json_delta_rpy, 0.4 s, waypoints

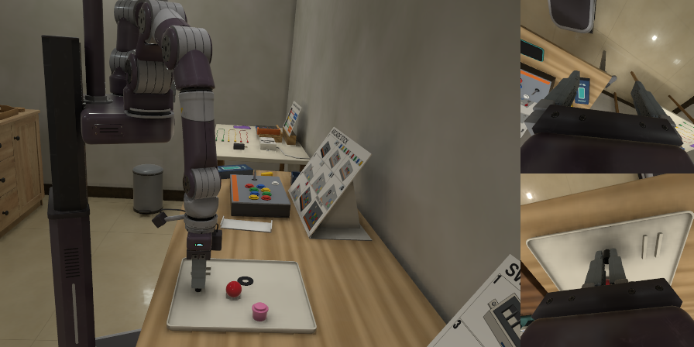R 102 -544 891, 0 0 -100, 34 94 0, 13. L 234 371 1170, 0 0 -100, 0 100 0, 94. Base. Camera -138 -1321 1380, 41 87 -28, 91 -41 7

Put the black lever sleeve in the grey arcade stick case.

{"right": {"position": {"x": 1.1, "y": 1.0, "z": 35.6}, "rotation": {"roll": -0.1, "pitch": 0.0, "yaw": 0.0}, "grip": 0.00}, "left": {"rotation": {"roll": -0.1, "pitch": 0.1, "yaw": 0.0}}, "base": {"forward": -0.1, "left": 0.1, "turn_left": 0.0}}
